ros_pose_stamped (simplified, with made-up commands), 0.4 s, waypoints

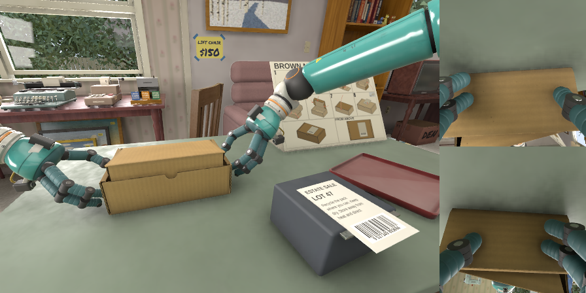R 578 -151 46, -2 70 -71, -99 -11 -7, 63, tips 0 -41 146, 12 40 147, -12 37 147. L 580 124 32, 1 -82 -57, 99 -5 10, 84, tips 0 51 146, 12 -51 147, -12 -49 147. Base. Camera 194 -24 249, 89 -24 -39, -26 -97 0
right_pose: {position: {x: 0.5778, y: -0.1512, z: 0.0464}, orientation: {x: -0.698, y: 0.607, z: 0.260, w: 0.279}}
right_gripper: {position: 0.0628}
right_thumb: {thumb_x: 0.0000, thumb_y: -0.0412, thumb_z: 0.1459}
right_index: {index_x: 0.0115, index_y: 0.0401, index_z: 0.1468}
right_middle: {middle_x: -0.0115, middle_y: 0.0373, middle_z: 0.1466}
left_pose: {position: {x: 0.5797, y: 0.1235, z: 0.0320}, orientation: {x: 0.658, y: 0.593, z: -0.306, w: 0.349}}
left_gripper: {position: 0.0842}
left_thumb: {thumb_x: 0.0000, thumb_y: 0.0511, thumb_z: 0.1455}
left_index: {index_x: 0.0115, index_y: -0.0512, index_z: 0.1470}
left_middle: {middle_x: -0.0115, middle_y: -0.0492, middle_z: 0.1467}
base: {forward: 0.0000, left: 0.0000, turn_left: 0.000}

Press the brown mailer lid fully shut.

right_pose: {position: {x: 0.5660, y: -0.1730, z: 0.0997}, orientation: {x: -0.679, y: 0.632, z: 0.261, w: 0.269}}
right_gripper: {position: 0.0558}
right_thumb: {thumb_x: 0.0000, thumb_y: -0.0380, thumb_z: 0.1452}
right_index: {index_x: 0.0115, index_y: 0.0371, index_z: 0.1468}
right_middle: {middle_x: -0.0115, middle_y: 0.0355, middle_z: 0.1466}
left_pose: {position: {x: 0.5785, y: 0.1347, z: 0.0812}, orientation: {x: 0.681, y: 0.589, z: -0.269, w: 0.341}}
left_gripper: {position: 0.0798}
left_thumb: {thumb_x: 0.0000, thumb_y: 0.0496, thumb_z: 0.1455}
left_index: {index_x: 0.0115, index_y: -0.0492, index_z: 0.1470}
left_middle: {middle_x: -0.0115, middle_y: -0.0475, middle_z: 0.1468}
base: {forward: -0.0001, left: 0.0000, turn_left: 0.000}
